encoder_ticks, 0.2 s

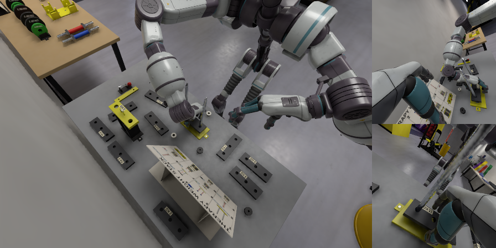R joints 124 20 -119 95 131 -79 -121, 574 -4 53, 0 1 -100, -100 0 0, 68, tips 21 13 153, 30 101 155, 6 102 155. L joints 68 67 -13 124 98 -70 -6, 598 263 385, 18 -24 -95, -59 75 -30, 119, tips 21 14 152, 30 -130 154, 6 -130 154. Torso joints 434. Base. Camera 983 302 881, -38 -33 -87, -70 72 3
3464,2277,691,3124,3539,1155,671,68,21,13,153,30,101,155,6,102,155,2822,2814,1904,3460,3163,1253,1981,119,21,14,152,30,-130,154,6,-130,154,434,0,0,2048

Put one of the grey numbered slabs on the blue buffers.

3472,2277,691,3126,3546,1152,671,67,22,15,153,30,101,155,6,101,155,2820,2815,1905,3460,3163,1254,1980,119,21,14,152,30,-130,154,6,-130,154,435,0,0,2048
